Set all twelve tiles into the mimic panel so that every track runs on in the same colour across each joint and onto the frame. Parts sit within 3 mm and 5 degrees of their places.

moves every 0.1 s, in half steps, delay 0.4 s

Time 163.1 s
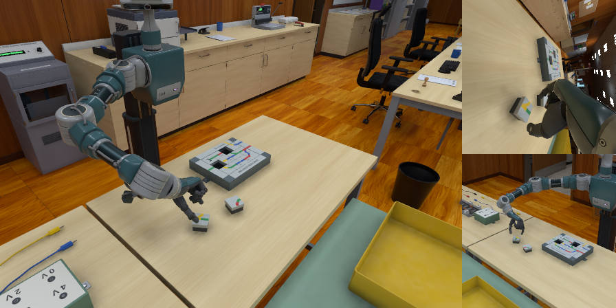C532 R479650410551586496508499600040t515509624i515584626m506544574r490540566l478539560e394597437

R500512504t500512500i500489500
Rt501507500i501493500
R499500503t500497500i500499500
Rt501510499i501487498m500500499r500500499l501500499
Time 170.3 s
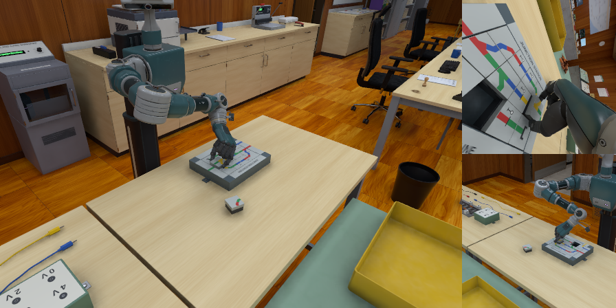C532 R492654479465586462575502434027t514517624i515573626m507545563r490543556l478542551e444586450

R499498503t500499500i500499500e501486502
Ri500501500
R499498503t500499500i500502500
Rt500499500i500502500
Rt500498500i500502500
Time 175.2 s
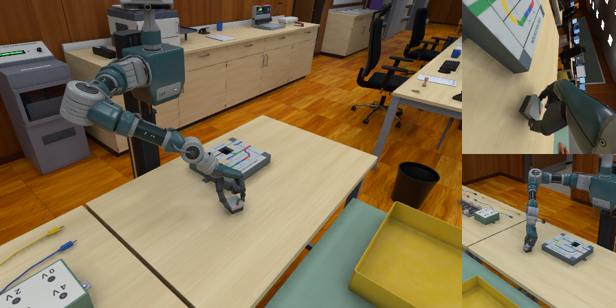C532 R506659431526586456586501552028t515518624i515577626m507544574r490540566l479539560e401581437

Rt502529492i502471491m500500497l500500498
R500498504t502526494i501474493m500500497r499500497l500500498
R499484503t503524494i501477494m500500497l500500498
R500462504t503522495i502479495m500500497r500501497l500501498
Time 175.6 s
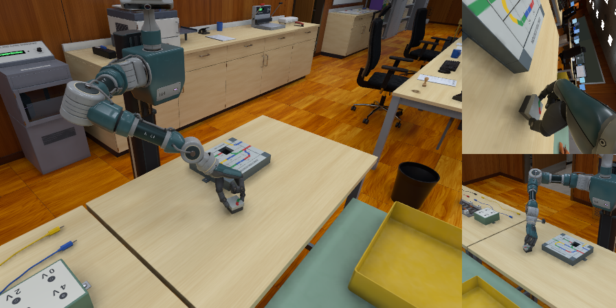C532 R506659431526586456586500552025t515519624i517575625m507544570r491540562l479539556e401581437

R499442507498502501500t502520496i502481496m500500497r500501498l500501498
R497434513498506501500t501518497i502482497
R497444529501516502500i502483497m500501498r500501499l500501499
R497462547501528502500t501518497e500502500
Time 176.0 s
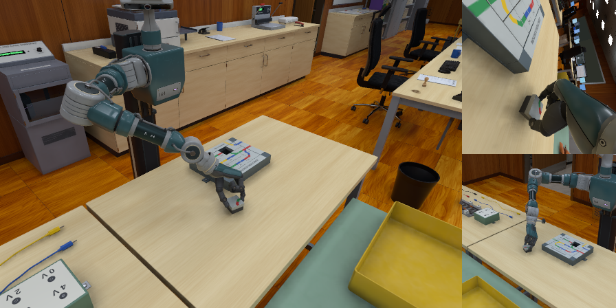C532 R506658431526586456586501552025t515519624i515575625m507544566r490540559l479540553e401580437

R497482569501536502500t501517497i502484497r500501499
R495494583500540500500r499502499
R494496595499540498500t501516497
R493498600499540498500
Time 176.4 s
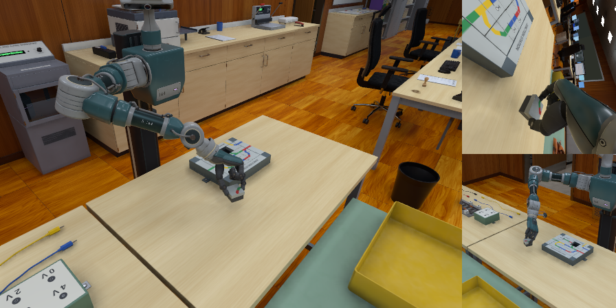C532 R505647433523586454588501547026t516519624i514575625m507545563r490541557l478541551e398576437

R492500603500540500500i502485497
R491500601500540500500e590498515
R491500601500538500500e602496524
R491500601500538500500t501517497i502483497e608500532
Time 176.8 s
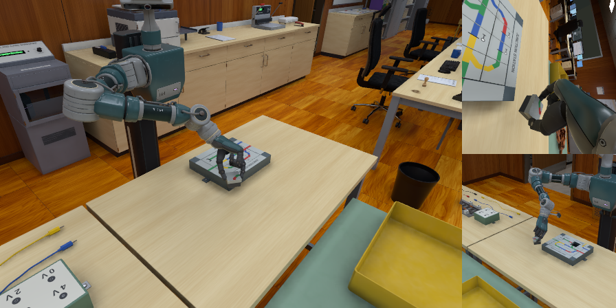C532 R504644448510586450597501522026t516519625i515575625m507545562r490543556l478542551e403579437

R491500601501540502500e617502546
R490500599501540502500e619496558
R491502597501538502500e611500565
R493502591499538503500e602496569
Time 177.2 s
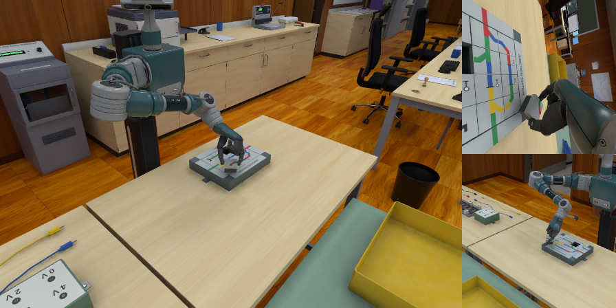C532 R502644468497586449600500495026t516519624i515576625m507545562r490543556l478542551e421579440

R492506581499540503500e593482576
R493504571500540500500e580474578
R495508556500536500500e560476566
R497508542500530500500e544478556
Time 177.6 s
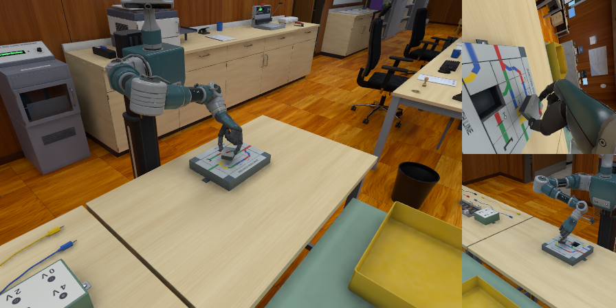C532 R500644488484586452595500468026t516519625i515575625m507545562r490543556l478542551e445579451

R498508528500522500500e528484537
R497504517500514500500e516488523
R498502510e508484516
Re503484510
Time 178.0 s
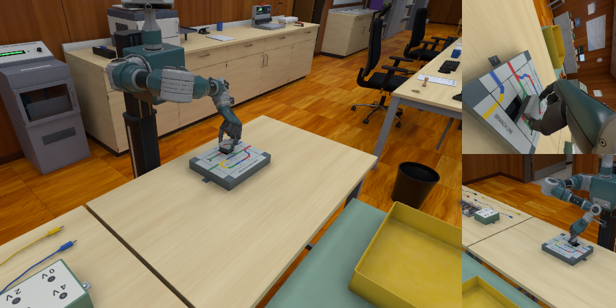C532 R498645503471586458583500444026t516519625i515575625m507545562r490543556l478542551e461575466

hold
hold
hold
R499506494515500503500
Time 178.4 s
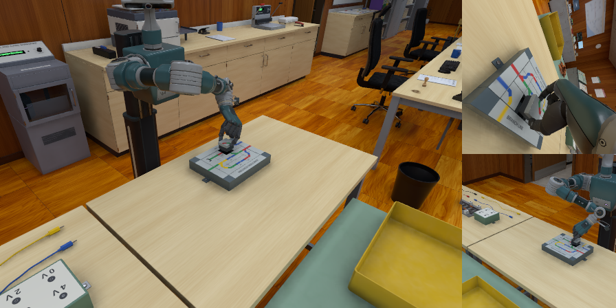C532 R498647507467586461576500435026t516519625i515575625m507545562r490543556l478542551e466572472

R500512487529500508500
R499520485528500506500
R497524495517498503500e481512476
R499518498t500517496i502484497
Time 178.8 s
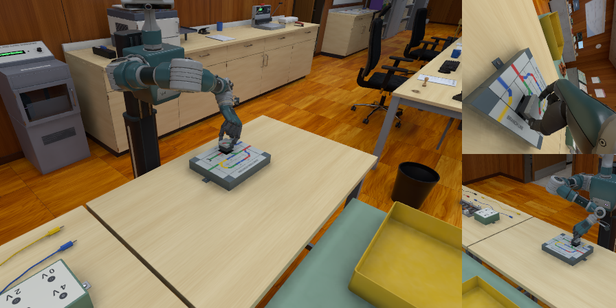C532 R498647507467586461576500435026t516519625i515575625m507545562r490543556l478542551e466571473

R501508497497500499500
R500504500486500498500
R499506507477500498500t501519496i502482496
R500510513477500498500t501521496i502481496
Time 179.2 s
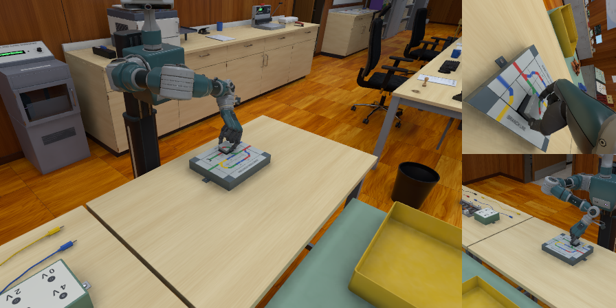C532 R498651505464590476576514436026t516519625i515575625m507545562r490543556l478542551e460574465

R500512513479500499500t501522495i502480496
R498506510
hold
R497500504499500498500t501520496
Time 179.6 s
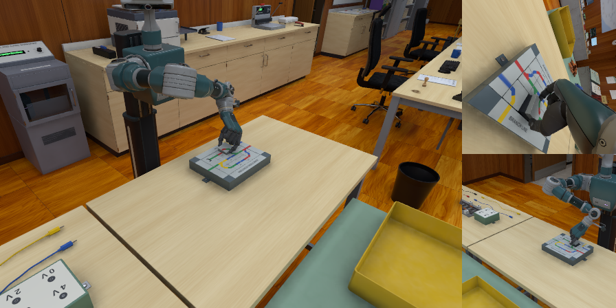C532 R498652504464588469576508436026t515518624i515575625m507545562r490543556l478542551e463574468

R499500503
Ri502481496
Rt501515497i502486497
R498498501t500505499i500495499
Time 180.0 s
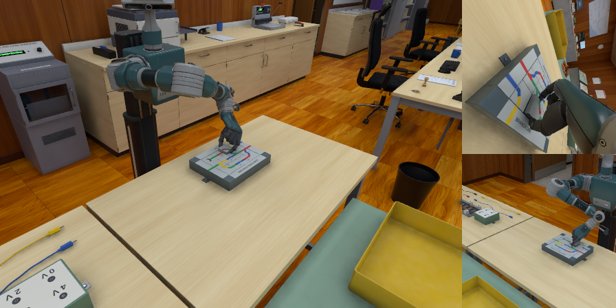C532 R498653506464585461576502435026t515519624i515575625m507545562r490543556l478542551e467575473

Rt500499500i500501500
Rt500499500i500501500
R499498503t500498500i500501500
Rt500498500i500502500
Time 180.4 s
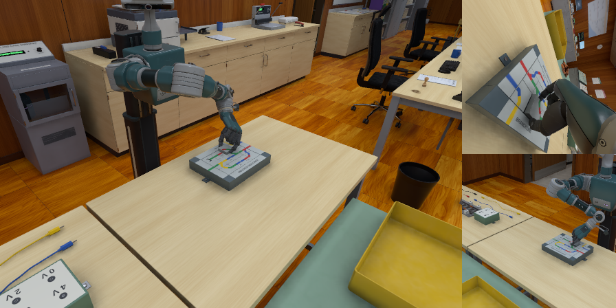C532 R498654506465585461576501435026t515519624i515576625m507545562r490543556l478542551e467575473

Rt500494500i500505500m500499502r500499501l500499501
Rt500493500i500506500m500499506l501498503
Rr500498506l501498505
Rm500500506r500499504
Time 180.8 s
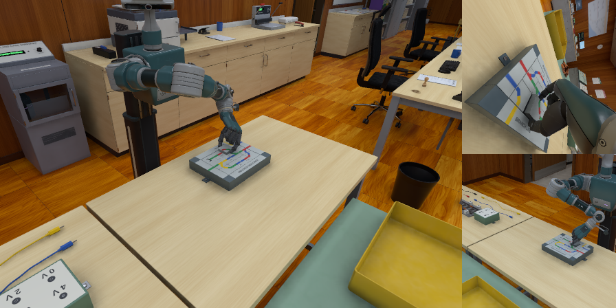C532 R498653506465585461576502435030t515517624i515578625m507545562r490543556l478542551e467575473

R499490503m500500506r500499507
R499476503r500499505l500500502
R490456503m500500503r500499503e490454503
R471436506r500500502l500500502e482428505
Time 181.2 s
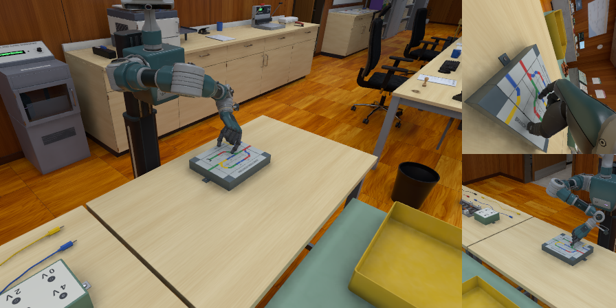C532 R498653506465585461576502435038t515510624i515583625m507544567r490542558l479540554e467575473

R446424512e474410506
R420426516l501500502e466408508
R411440514e463406516
R417454513499502503500e467428515
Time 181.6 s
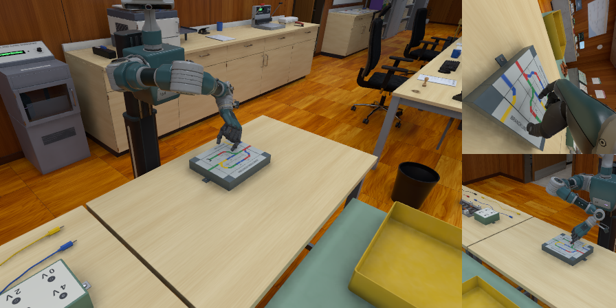C532 R497649506465585461576502435040t515509624i515584625m507544573r490540565l478539557e466571473

R442470509
R471488506
hold
hold
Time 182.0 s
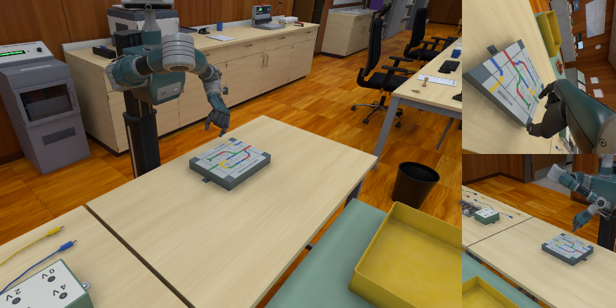C532 R483634508466585461577501436040t515509624i515584625m507544574r490540566l479539559e460552475

hold
hold
hold
hold
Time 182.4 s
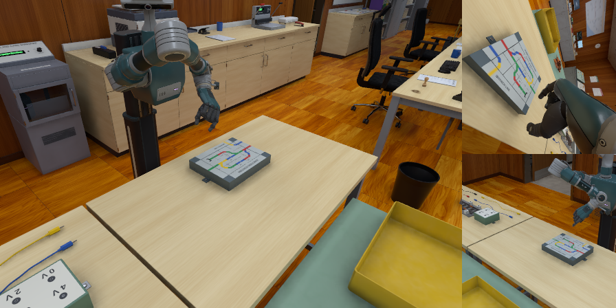C532 R475631509465585461576502435040t515509624i515584625m507544574r490540566l479539560e457547476

hold
hold
hold
hold
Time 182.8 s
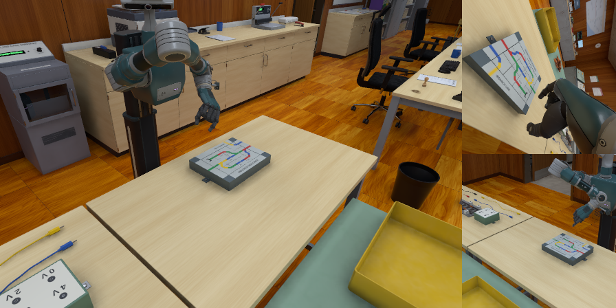C532 R475631509465585461576502435040t515509624i515584625m507544574r490540566l479539560e457547476

hold
hold
hold
hold
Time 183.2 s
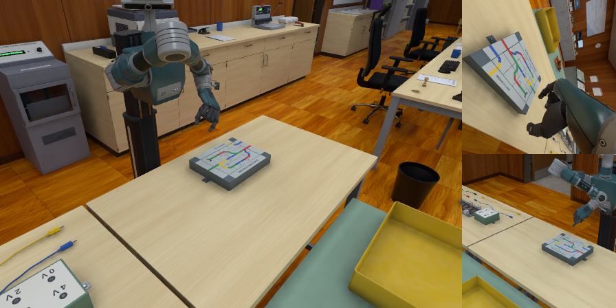C532 R476631509465585461576502435040t515509624i515584625m507544574r490540566l479539560e457547476

done
